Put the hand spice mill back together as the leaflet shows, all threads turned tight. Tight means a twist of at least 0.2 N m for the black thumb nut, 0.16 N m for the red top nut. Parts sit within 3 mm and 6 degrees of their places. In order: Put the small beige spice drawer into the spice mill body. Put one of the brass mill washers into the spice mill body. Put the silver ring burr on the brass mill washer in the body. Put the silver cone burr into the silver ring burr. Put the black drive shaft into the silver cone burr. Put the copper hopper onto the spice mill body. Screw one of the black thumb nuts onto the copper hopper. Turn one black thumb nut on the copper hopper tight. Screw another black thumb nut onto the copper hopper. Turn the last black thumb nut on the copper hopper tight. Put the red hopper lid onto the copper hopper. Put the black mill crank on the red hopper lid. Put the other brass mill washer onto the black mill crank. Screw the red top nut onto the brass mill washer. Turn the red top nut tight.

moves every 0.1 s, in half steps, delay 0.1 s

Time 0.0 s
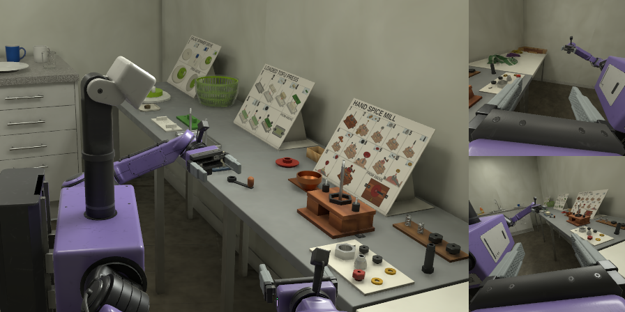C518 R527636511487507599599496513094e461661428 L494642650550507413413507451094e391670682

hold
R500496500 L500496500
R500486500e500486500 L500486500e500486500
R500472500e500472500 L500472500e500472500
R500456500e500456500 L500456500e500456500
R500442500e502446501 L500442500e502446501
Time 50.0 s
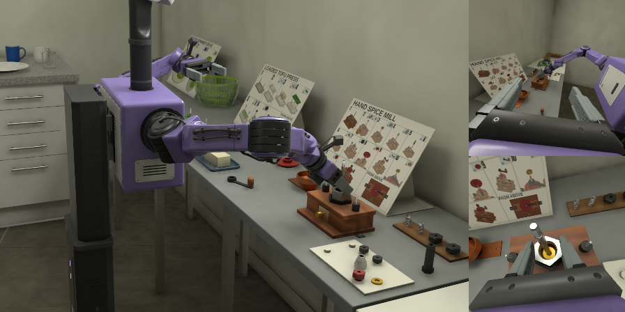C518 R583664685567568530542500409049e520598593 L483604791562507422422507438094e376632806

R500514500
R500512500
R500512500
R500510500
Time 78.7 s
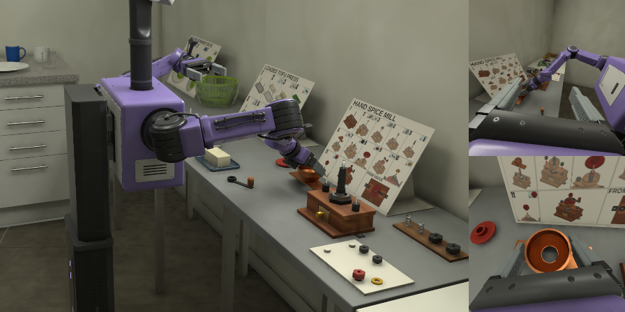C518 R569671749558564549565500424085e532601646 L483604791562507422422506438094e376632806

R547382428
R552380419
R552382414
R551382412
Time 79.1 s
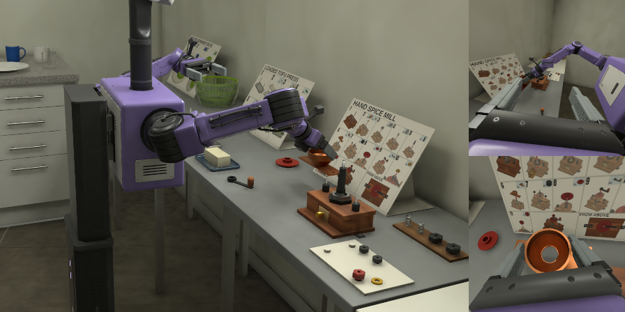C518 R576653738558565549565500424085e531592634 L483604791562507422422507438094e376632806

R548388405
R543392398
R533402386
R524412377
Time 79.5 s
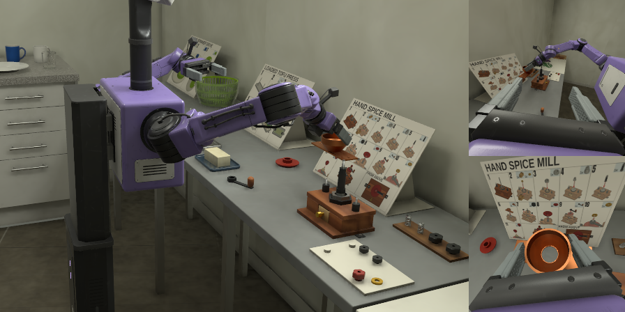C518 R583636723558565549565500424085e527585619 L483604791562507422422507438094e376632806

R511428368
R499446361
R489462363
R484478372
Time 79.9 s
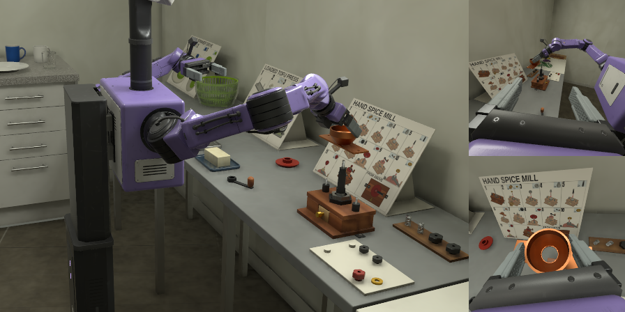C518 R585625703558564550565500424085e520584602 L483604791562507422422507438094e376632806

R485502395
R488528424
R495552454
R498568478
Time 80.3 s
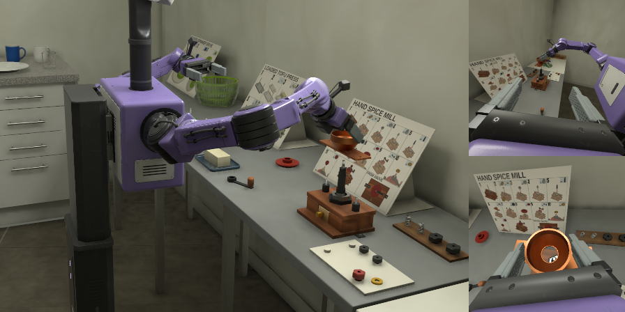C518 R583625687558564550565500424085e512590587 L483604790562507422422507438094e376632806

R499576493
R499578497
R498580499
R498578499
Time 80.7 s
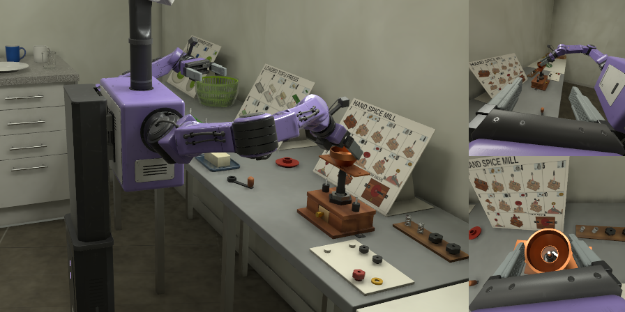C518 R583637685558564549565500424085e511594584 L483604791562507422422507438094e376632806

R498572499
R498562499
R498544499
R498530499
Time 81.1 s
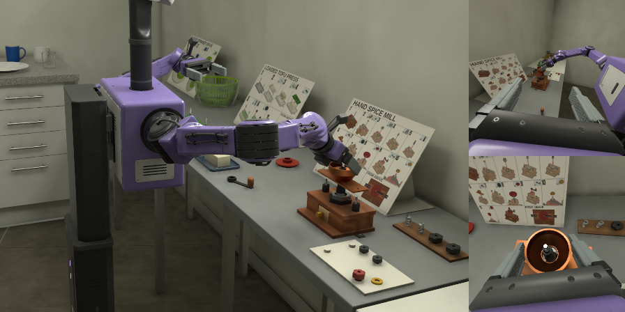C518 R583648685558564549565500424085e513597585 L483604791562507422422507438094e376632806

hold
R498506499
hold
hold
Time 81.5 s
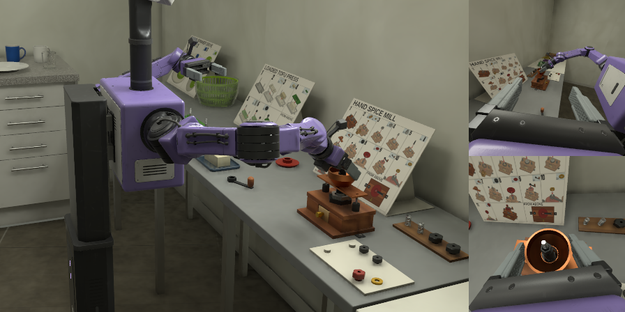C518 R583651685558564549565500424085e513598585 L483604791562507422422507438094e376632806

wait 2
R500502500499502502500
R500506500
R499510502498502504500
R500514500
R500514500
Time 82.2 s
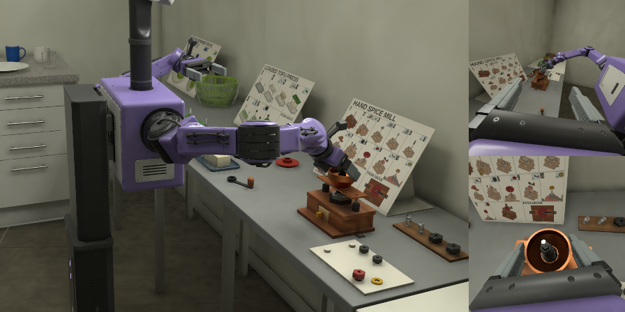C518 R583652685558565549564500423085e514598585 L483604791562507422422507438094e376632806

R498516499
R498514499
R498514499
R498514499
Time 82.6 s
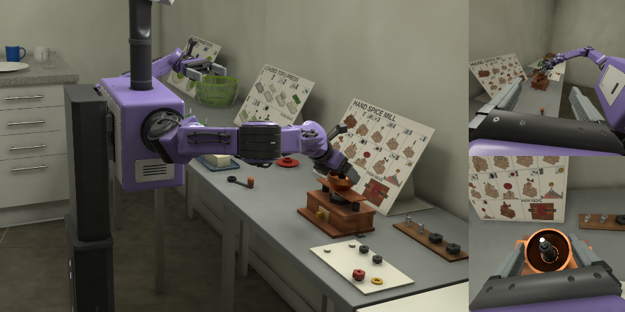C518 R583654685558566548564500423085e514599586 L483604791562507422422507438094e376632806

R498512499
R500512500
R500508500
hold
